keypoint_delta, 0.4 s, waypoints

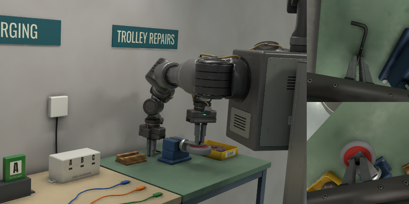R 205 386 1630, 0 100 -1, -93 0 -36, 12. L 17 490 1769, 0 100 0, 79 0 -62, 8. Base. Camera 1352, 1 15 99, 100 -6 0

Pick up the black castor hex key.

R500500500486499477512499524 L500501499495501506506501497 B500500501
